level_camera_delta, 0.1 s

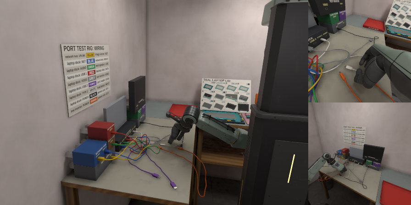R 93 515 1027, -43 90 5, 25 7 97, 6, tips 22 38 129, 24 74 131, 7 52 89, -13 48 79. Base. Camera 545, 0 27 96, 100 -1 0

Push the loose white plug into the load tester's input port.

R500502499499500500499t500500500i500500500m500500500r500500500 B500500500
